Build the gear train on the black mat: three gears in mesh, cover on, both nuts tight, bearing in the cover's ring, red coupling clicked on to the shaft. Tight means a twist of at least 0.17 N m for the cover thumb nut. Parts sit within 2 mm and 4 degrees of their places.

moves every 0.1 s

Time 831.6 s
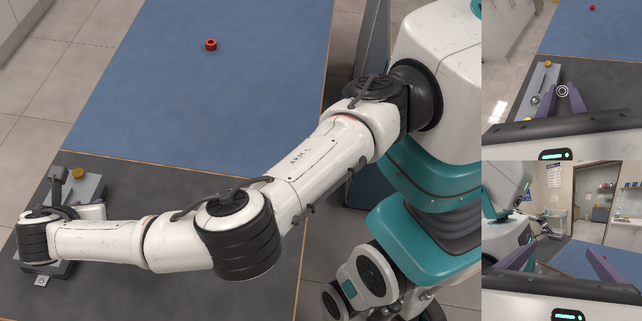C551 R620616476407519469472516595128e701674479 L425695380491572569599499513030e500619320

L447500491500488501500
L460502493500491501500
L476505496499494501500
L489504497
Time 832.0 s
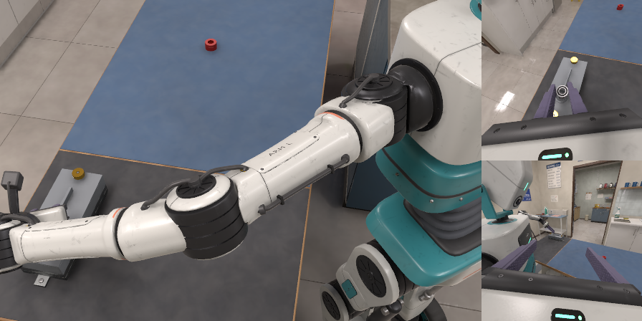C551 R620616476407519469472516595128e701674479 L407696377482572567596500526030e491624328

hold
L500500500500499500500
hold
hold
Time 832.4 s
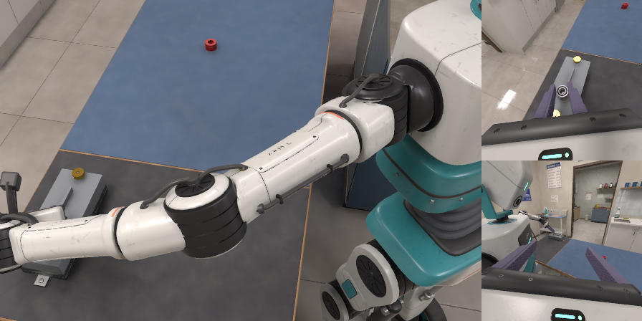C551 R620616476407519469472516595128e701674479 L407696376481572566596500528030e491624328

hold
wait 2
L501507499
L501514499
L500514500
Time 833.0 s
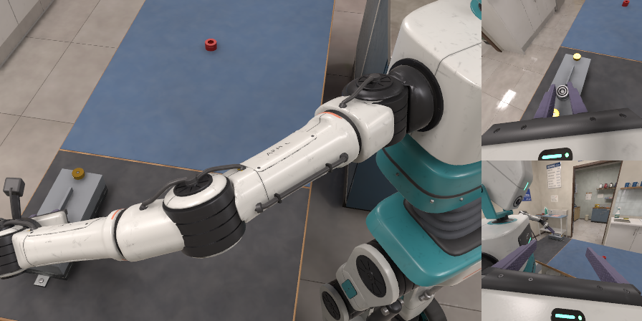C551 R620616476407519469472516595128e701674479 L407700376481572566596500528030e491625329

L500511500
L500506499499500500500
hold
hold
